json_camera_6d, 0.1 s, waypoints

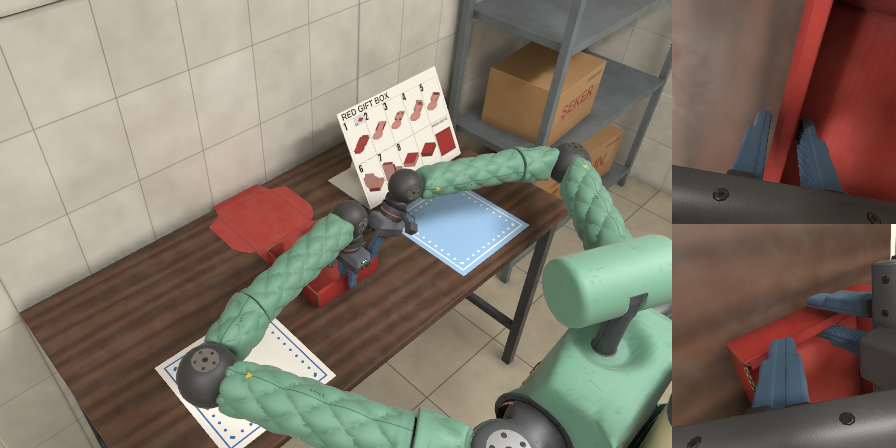R 87 84 1602, -42 86 29, -62 -3 -78, 0. L 30 141 1587, 0 74 67, -67 -50 55, 24. Base. Camera 1214, 0 -74 -68
{"right": {"position": [0.087, 0.084, 1.602], "rotation": [0.663, 0.509, -0.548, -0.621, -0.034, -0.783], "gripper": 0.000}, "left": {"position": [0.030, 0.141, 1.587], "rotation": [-0.746, 0.448, -0.493, -0.666, -0.501, 0.553], "gripper": 0.024}, "base": [0.000, 0.000, 0.000]}

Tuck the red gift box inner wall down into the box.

{"right": {"position": [0.087, 0.086, 1.604], "rotation": [0.663, 0.503, -0.554, -0.632, -0.021, -0.775], "gripper": 0.000}, "left": {"position": [0.031, 0.141, 1.587], "rotation": [-0.746, 0.449, -0.492, -0.666, -0.500, 0.553], "gripper": 0.024}, "base": [0.000, 0.000, 0.001]}
